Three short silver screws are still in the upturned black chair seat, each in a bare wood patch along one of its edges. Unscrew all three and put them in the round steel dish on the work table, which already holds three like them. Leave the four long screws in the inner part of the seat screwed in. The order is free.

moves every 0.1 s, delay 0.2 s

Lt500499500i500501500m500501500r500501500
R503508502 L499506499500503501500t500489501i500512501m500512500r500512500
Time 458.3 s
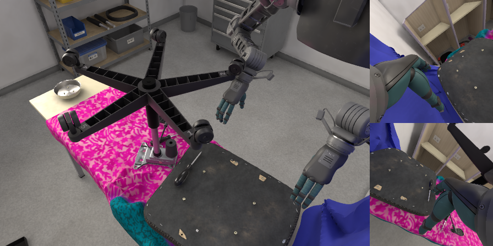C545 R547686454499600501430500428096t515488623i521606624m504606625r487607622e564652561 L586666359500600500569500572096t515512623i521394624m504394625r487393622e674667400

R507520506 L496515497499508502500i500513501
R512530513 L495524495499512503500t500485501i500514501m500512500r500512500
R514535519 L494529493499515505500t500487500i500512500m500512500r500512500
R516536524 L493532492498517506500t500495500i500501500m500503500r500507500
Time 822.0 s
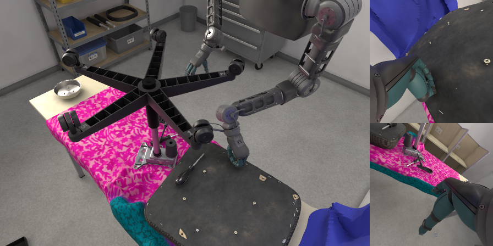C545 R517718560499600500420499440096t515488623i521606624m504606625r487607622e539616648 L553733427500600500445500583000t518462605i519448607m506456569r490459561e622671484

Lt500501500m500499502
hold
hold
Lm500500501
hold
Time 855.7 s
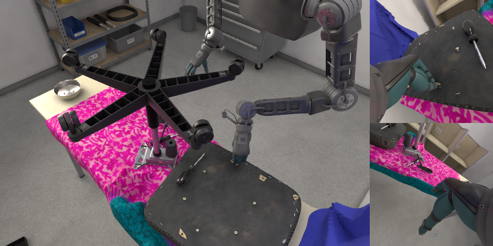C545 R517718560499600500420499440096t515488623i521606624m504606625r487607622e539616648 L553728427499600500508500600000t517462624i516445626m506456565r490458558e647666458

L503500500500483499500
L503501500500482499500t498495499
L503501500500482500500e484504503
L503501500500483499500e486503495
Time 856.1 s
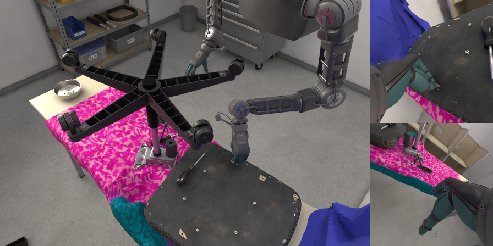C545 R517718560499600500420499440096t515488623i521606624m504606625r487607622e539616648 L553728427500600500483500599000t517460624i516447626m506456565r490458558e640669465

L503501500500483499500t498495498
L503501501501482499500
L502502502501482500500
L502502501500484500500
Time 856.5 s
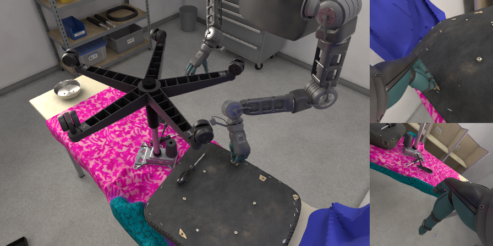C545 R517718560499600500420499440096t515488623i521606624m504606625r487607622e539616648 L553728427500600499458500591000t517459624i517449625m506456565r490458558e633671466

L502502501500490499500i501506498
hold
Li501506498
L502502502
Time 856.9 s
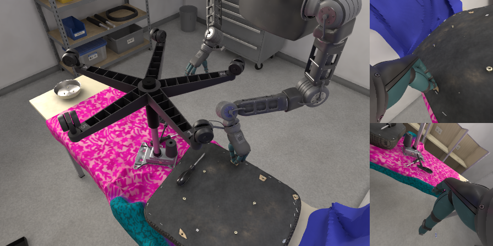C545 R517718560499600500420499440096t515488623i521606624m504606625r487607622e539616648 L554728426500600499441501581000t517460624i517449625m506456565r490458558e626672470

Li501505498
Lt499498499i500501499m500500502r500501501
L503503503t498506500i499492500m500500506r500501505
L504503503t498512500i498486500e505499497
L504503503t498513501i498485501m500500503r500501506
Lt499510500i499489500m500500502r500501505
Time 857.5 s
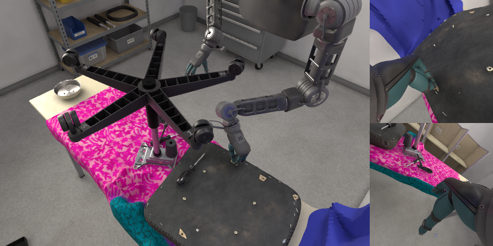C545 R517718560499600500420499440096t515488623i521606624m504606625r487607622e539616648 L554728427500600499441501581000t517461624i517447625m506456567r490459559e626672470

Lt500504500i500496500m500500502r500501503
hold
Lt500499500i500501500m500500502
hold
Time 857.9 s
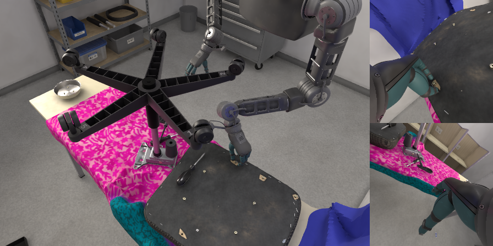C545 R517718560499600500420499440096t515488623i521606624m504606625r487607622e539616648 L555729427501600500441501581014t515474624i515433625m507456571r490460566e627672470

Lm500500502
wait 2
L499500500500513501500t500499500i500501500
L499500500500526501500t500494499i500505499m500501498r500500498
L501500499500531500500t500499500i500501500m500501500r500499500
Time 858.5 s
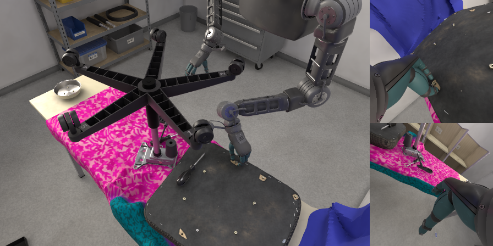C545 R517718560499600500420499440096t515488623i521606624m504606625r487607622e539616648 L554729427500600500443500582013t515473624i515433625m507456574r490460566e627671469

L500500499500531500500t500495499i500505499m500500499r500500499
L500500500500531500500t500501500i500499500m499500501r500500501e530489474
L501500500500531500500t500496499i500504499m500500499r500500499
L501500500500531500500t500501500i500499500m500500501r500500501
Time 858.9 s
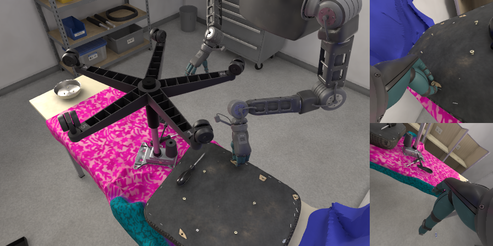C545 R517718560499600500420499440096t515488623i521606624m504606625r487607622e539616648 L554729427500600500485500599007t515469624i515437625m507457573r490460565e639669462

L500500500501527500500t500496499i500504499m500500499r500500499
L500500500501512501500m500500497r500500497
L500500500500496501500r500500497
L500501501500493500500t500505501i500495501m500500502r500500502
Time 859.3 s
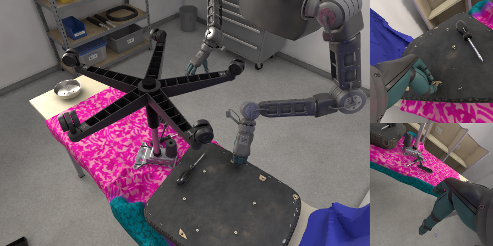C545 R517718560499600500420500440096t515488623i521606624m504606625r487607622e539616648 L554729427500600500526500597004t515467623i516439624m506457573r490460565e650664451

Lt500501501i500499501m500500503r500500502
L500500499500499500500t500498500i500502500m500500499r500499499
Lr500500497
L500500500t500498501i500502501m500500501r500500502
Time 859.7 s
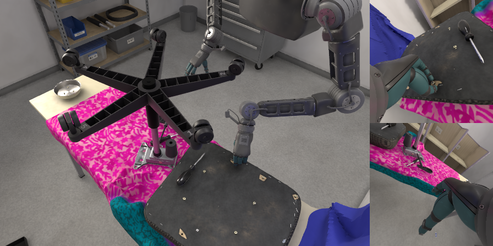C545 R517718560499600500420499440096t515488623i521606624m504606625r487607622e539616648 L554729427500600500520500598006t515468623i516438625m507457573r490460565e649664453

Lt500499501
Li500501501
L501500499t500497500i500504500r500500501
Lt500496500i500504500
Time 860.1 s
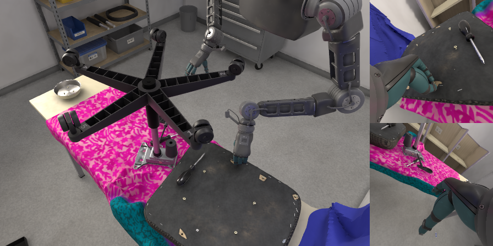C545 R517718560499600500420499440096t515488623i521606624m504606625r487607622e539616648 L554729427500600500519500598001t515465624i516441625m507457573r490460566e649664453

Lt500501500i501505500
Lt500498499i500502499
Lt500493498i501506498m500500498r500500498
Lt501490497i501507497m500500497r500500497
Lm500500497
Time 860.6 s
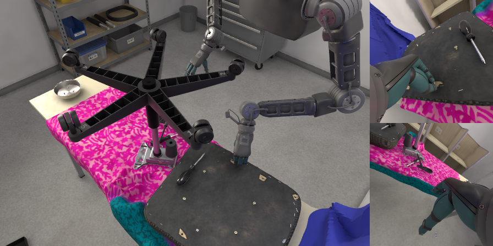C545 R517718560499600500420499440096t515488623i521606624m504606625r487607622e539616648 L554729427500600500519500598000t515465624i516444626m507457574r490460566e649664452

Li501508497m500500497r500500497
Lm500500497r500500497
L499500500m500500497
Lm500500497r500500497
hold
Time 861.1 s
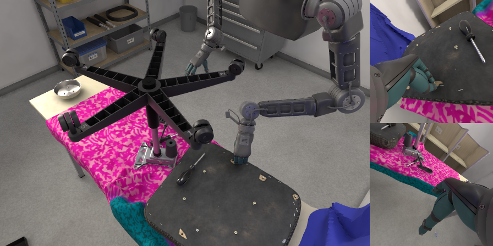C545 R517718560499600500420500440096t515488623i521606624m504606625r487607622e539616648 L555729427500600500519500598000t515464624i516445625m507457570r490459562e649664453

Li501507498m500500497r500499497
hold
L500500500500499500500
L500500500500495500500m500499498r500499498
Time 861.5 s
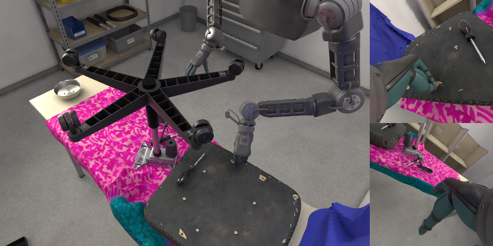C545 R517718560499600500420500440096t515488623i521606624m504606625r487607622e539616648 L554729427500600500519500598000t515464624i516445625m507456566r490459558e649664453

L500500500500490500500e492505506
L499500501500487500500
L499500500500487500500
L499500500500487500500
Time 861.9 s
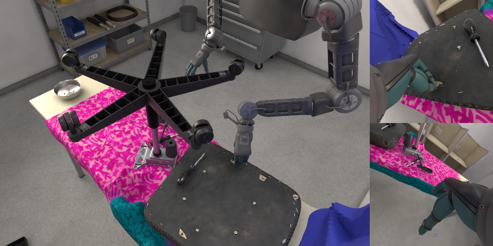C545 R517718560499600500420500440096t515488623i521606624m504606625r487607622e539616648 L555729427500600500509500600000t515463624i516445625m507455564r490458556e648665454

L499500500500487500500
L499500500500487500500
L499500500500487500500
L499500500500487500500
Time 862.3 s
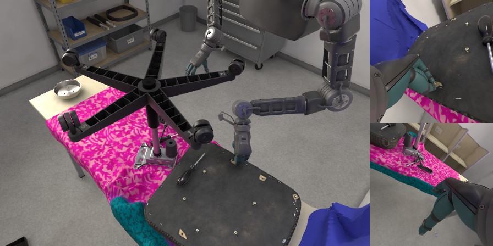C545 R517718560499600500420500440096t515488623i521606624m504606625r487607622e539616648 L555729427500600500492500600000t514463624i516445625m507455564r490458556e643668459

L499500500500487500500
L499500500500487500500
L499500500500487500500t504492498m500500499r500499500
L500500500500487500500
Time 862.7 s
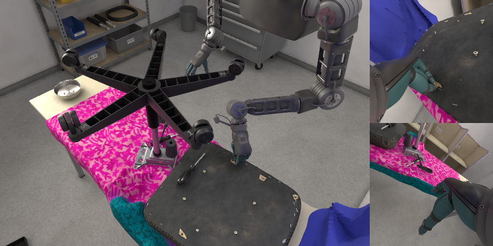C545 R517718560499600500420500440096t515488623i521606624m504606625r487607622e539616648 L555729427500600500471500596000t514463624i516445625m507455564r490458556e637670464

L500500500500487500500e487502506
L499500500500487500500
L499499500500487500500
L499499500500492500500
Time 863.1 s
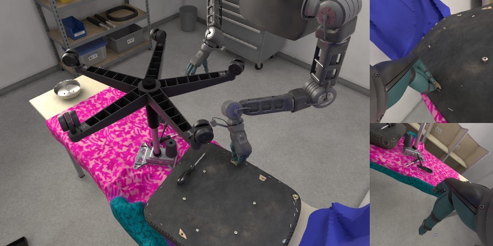C545 R517718560499600500420500440096t515488623i521606624m504606625r487607622e539616648 L555729427500600500453500588000t514464624i516445625m507455563r490457556e632671468

hold
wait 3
L499499499
hold
hold
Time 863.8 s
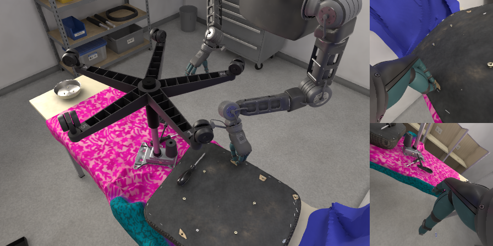C545 R517718560499600500420500440096t515488623i521606624m504606625r487607622e539616648 L555729427500600500444500583000t514463624i516444626m507455563r490457556e628671469

hold
Lt504492498
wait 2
Lt502496499i501504499
Lt499500500i500499500
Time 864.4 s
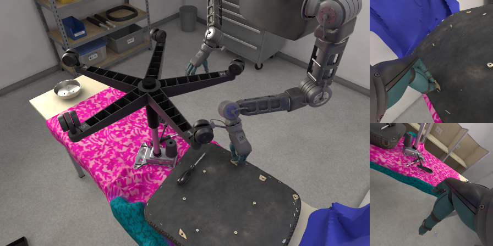C545 R517718560499600500420500440096t515488623i521606624m504606625r487607622e539616648 L555728427499600500445499583000t515463624i516444626m507455563r490457556e628671469

Lt498504500i500496500
Lt498506500i499494500
Lt499512500i499488500m500500502r500501502
Lt499512500m500503504r500502506
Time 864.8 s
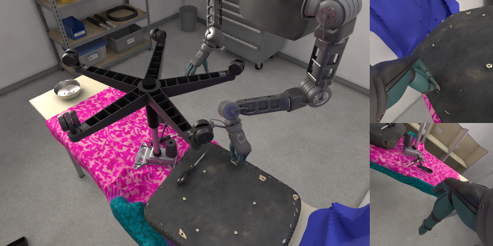C545 R517718560499600500420500440096t515488623i521606624m504606625r487607622e539616648 L554728427499600500445500583000t516463624i516444625m507455563r490457556e628671469

Lt500507500i499493500m500501507r500503507
Lt500502500m500500504r500502506
Lm500500503r500501504
Lt500499500m499500502r500500503
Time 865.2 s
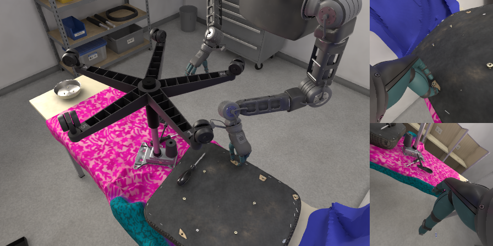C545 R517718560499600500420499440096t515488623i521606624m504606625r487607622e539616648 L555728427499600500445500583015t514475624i515433625m507457567r490459561e628671469

hold
Lm500500502
Lm500500502
Lm500500502
Lm500500502
L500496500500504500500t500513500i500488500m500500502
L500490500499511499500t500515500i500485500m500499502
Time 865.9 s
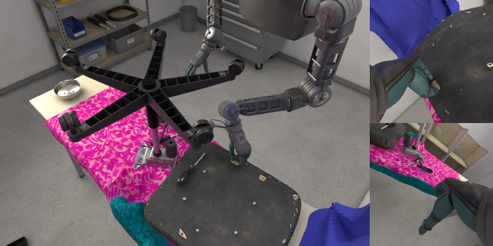C545 R517718560499600500420500440096t515488623i521606624m504606625r487607622e539616648 L555728427499600500445500583014t515474624i515432625m506457572r490460566e628671469

L499489499499518499500
L498492498498523500500
L497495497498526500500e524494478
L496497497497526500500e523492475
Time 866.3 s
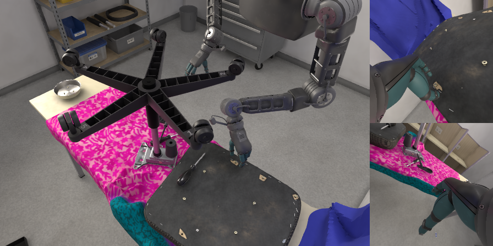C545 R517718560499600500420500440096t515488623i521606624m504606625r487607622e539616648 L554725427500600499457501590034t515487624i515419625m506457574r490460566e632671467

L496498496497526500500
L496498496498526500500
L496499496498526501500
L496498496497526501500
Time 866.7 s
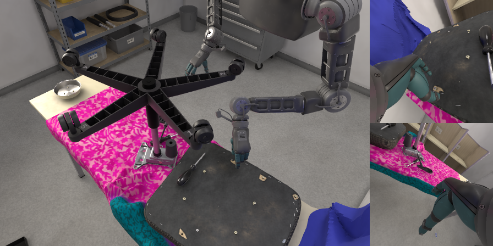C545 R517718560499600500420499440096t515488623i521606624m504606625r487607622e539616648 L552723425499600495495505600037t515489624i515417625m506457574r490460566e642668457

L496498496497526500500
L496498496498525500500e516483470
L494498495498525501500e513481469
L490498493498526502500e509481470
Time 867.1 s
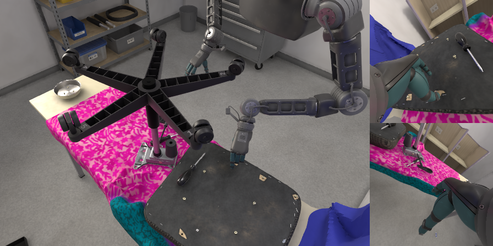C545 R517718560499600500420500440096t515488623i521606624m504606625r487607622e539616648 L550723424497600492533509594037t515489624i515417625m506457574r490460566e650662447

L485497492498526503500e504482471
L482496491498526503500e500483470
L480496491499526504500e496482470
L479496490499525504500e493481471
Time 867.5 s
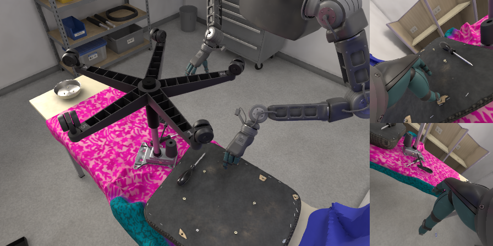C545 R517718560499600500420500440096t515488623i521606624m504606625r487607622e539616648 L546722421492599491566512574037t515489624i515417625m506456574r490460566e654654434

L479496490499525504500
L479496490499526503500
L480496490498526503500
L479495489498526504500
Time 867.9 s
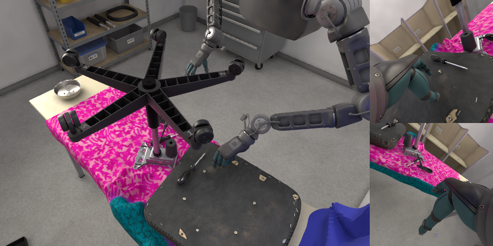C545 R517718560499600500420500440096t515488623i521606624m504606625r487607622e539616648 L537720418483598493588518544037t515489624i515417625m506456574r490460566e652647422

L480497491499523503500
L482497492500517502500
L485498495500513501500
L486499497500512500500
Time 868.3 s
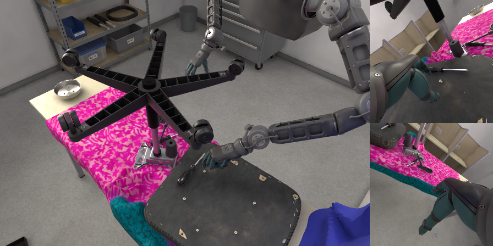C545 R517718560499600500420499440096t515488623i521606624m504606625r487607622e539616648 L528719414477597498597523508037t515489624i515417625m506456574r490460566e642637409

L485500497500512500500
L484499496500511500500
L485499497500510499500
L487499496500510499500
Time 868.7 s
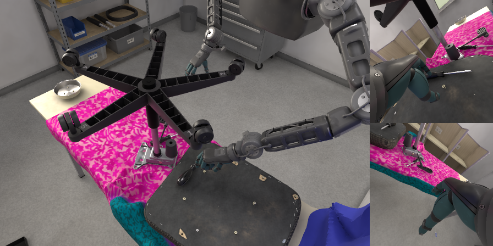C545 R517718560499600500420499440096t515488623i521606624m504606625r487607622e539616648 L521719413476597502596524489037t515489624i515417625m506456574r490460566e629627399

L487499494500510499500
L484500493499512499500
L476500493499518499500
L470499492499522498500e436486519
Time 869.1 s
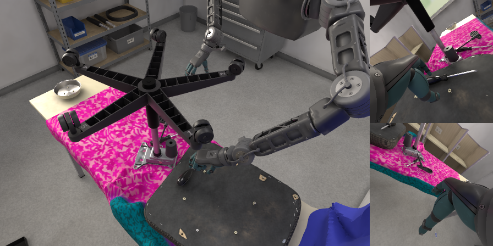C545 R517718560499600500420499440096t515488623i521606624m504606625r487607622e539616648 L515719412477597506594524474037t515489624i515417625m506456574r490460566e609612394

L473498493499520498500e453498520
L484501497499514498500e473506515
L493501500
hold
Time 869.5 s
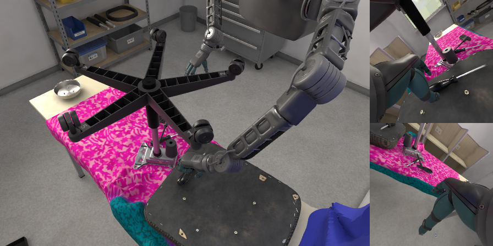C545 R517718560499600500420499440096t515488623i521606624m504606625r487607622e539616648 L504719408481598511583522449037t515489624i515417625m506456574r490460566e585605400

L500501500500500500500
hold
hold
hold
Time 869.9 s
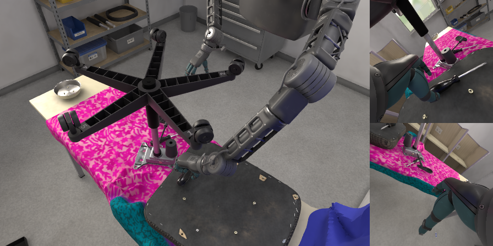C545 R517718560499600500420500440096t515488623i521606624m504606625r487607622e539616648 L503719408483598512580521444037t515489624i515417625m506456574r490460566e582607402

L501500500t500504501i501495501m500500507r500501502
Lt500511501i503488501m498492528r500503517
Lt501518500i505481499m498465546r498483545
Lt501519498i505483498m498441542r497450553
Lm498446523r497434537
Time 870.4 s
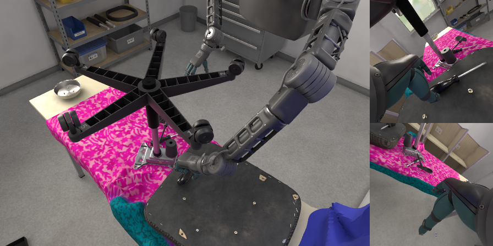C545 R517718560499600500420500440096t515488623i521606624m504606625r487607622e539616648 L503719408483598512580521444044t514493625i516412626m506457583r490462570e582607402

Li502495499m501471505r500454514
Lm500488500r500475500
Lr500490498
Lm500496500
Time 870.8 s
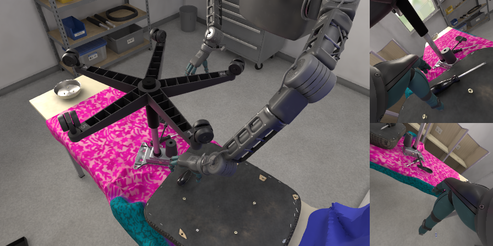C545 R517718560499600500420500440096t515488623i521606624m504606625r487607622e539616648 L503719408483598512580521444096t515511623i521395624m503398625r487403623e582607402

Lr500497499
hold
hold
hold
hold
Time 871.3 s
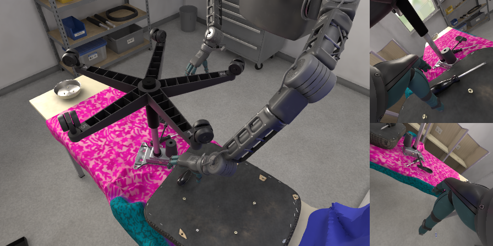C545 R517718560499600500420500440096t515488623i521606624m504606625r487607622e539616648 L503719408483598512580521444096t515512623i521394624m504394625r487393621e582607402

L499501501499500498500t500485502i500509501m500510500r500510500
L498502501498500496500t500482502i500512501m500512500r500512500
L497502502497501495500i500514501m500512500r500512500
L498503503496501495500t500489500i500512500m500512500r500512500
L498504503496501495500t500496500i500511500m500512500r500512500
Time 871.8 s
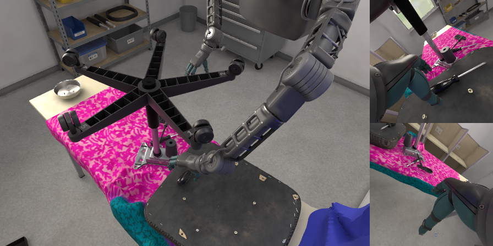C545 R517718560499600500420499440096t515488623i521606624m504606625r487607622e539616648 L503720408486599510581517444079t515498625i521404625m504403625r487403622e580606403

L498504503496500494500t500495500i500504500m500505500r500505500
L497505503496500494500i500504500m500505500r500505500
L496506502497501495500t500494500m500501500r500502500
L497509502497501496500t500499500m500503500
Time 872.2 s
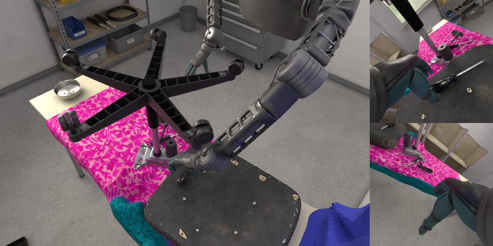C545 R517718560499600500420500440096t515488623i521606624m504606625r487607622e539616648 L502721410495600504581507442061t515491625i521415626m504414625r487414622e577605405

L499511502498500497500t500492499i500505499m500503499
L500511501499500498500t500502500i499500500m500501500
L500508500i500499500e503511501
L500504499e504507499
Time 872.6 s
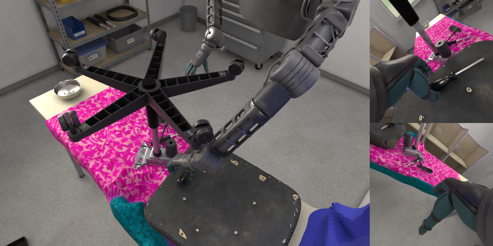C545 R517718560499600500420500440096t515488623i521606624m504606625r487607622e539616648 L501726410500600501581500441052t515486624i521419625m504417625r488416622e574607408

hold
hold
hold
hold
L500502500
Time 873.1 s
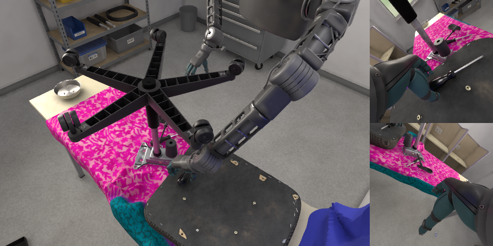C545 R517718560499600500420499440096t515488623i521606624m504606625r487607622e539616648 L501727410500600500581500441057t515489625i521417625m504417625r488416622e574610408

L499505500
L500506501
L500506501e503508501
L500506500e505510500
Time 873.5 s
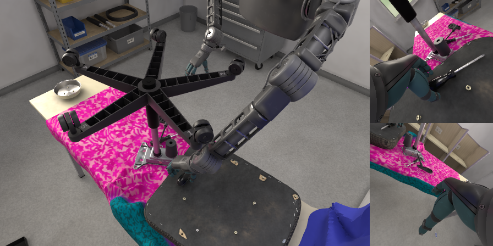C545 R517718560499600500420500440096t515488623i521606624m504606625r487607622e539616648 L501728410500600500581500441057t515489625i521417625m504417625r488416622e574611408

L501506499
L501506500
L499505500
L500500500
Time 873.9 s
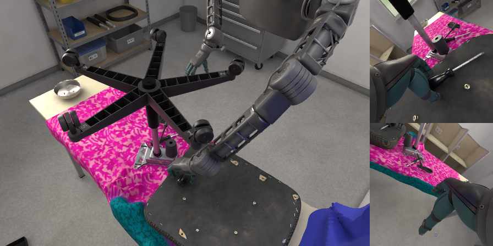C545 R517718560499600500420500440096t515488623i521606624m504606625r487607622e539616648 L501731410500600500581500441057t515489625i521417625m504417625r488416622e575614409

hold
Lt499499500
hold
hold
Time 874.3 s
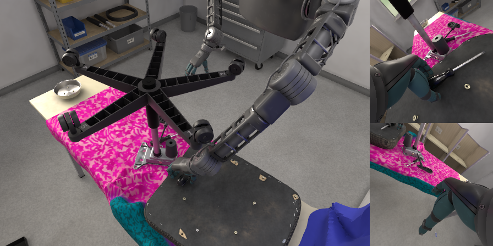C545 R517718560499600500420499440096t515488623i521606624m504606625r487607622e539616648 L501731410500600500581500441058t516490625i521417625m504417625r488416622e575615409

hold
L500499500t499497500i500504500m500504500r500504500
L500497500t499495500i500505500m500505500r500505500
Li500505500m500505500r500505500
Lt500496500i500505500m500505500r500505500
Lt500496500i500505500m500505500r500505500
Lt500496500i500505500m500505500r500505500
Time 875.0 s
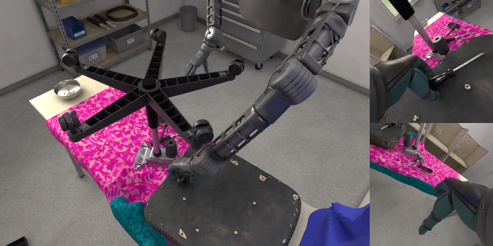C545 R517718560499600500420499440096t515488623i521606624m504606625r487607622e539616648 L501730410500600500581500441050t515486625i521422625m504421625r488421622e575614409

Lt500496500i500505500m500505500r500505500
Lt500495500i500505500m500505500r500505500
Lt500495500i500505500m500505500r500505500
Lt500495500i500505500m500505500r500505500
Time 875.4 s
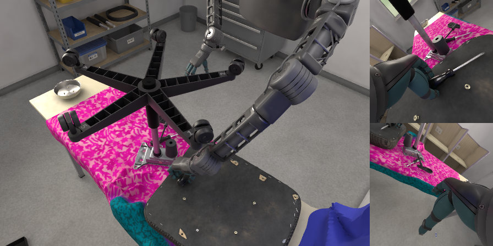C545 R517718560499600500420500440096t515488623i521606624m504606625r487607622e539616648 L501730410500600500581500441041t515482625i521427625m504426625r488426622e575614409

Lt500494500i500505500m500505500r500505500
Lt500494500i500505500m500505500r500505500
Lt500498500i500501500m500501500r500506500
Lt501488497i500505499m500503499
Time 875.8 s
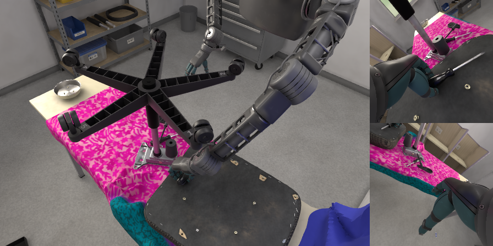C545 R517718560499600500420500440096t515488623i521606624m504606625r487607622e539616648 L501730410500600500581500441029t515477625i521433625m504433626r488433622e575614409

Lt502477492i499511496m500505497r500503499
Lt502469489i499516495m500508497r500504498
L501498500499500500500t501471490i499516494r500505498
L504485500497500501500i500518494m501509497r501504499e511484487
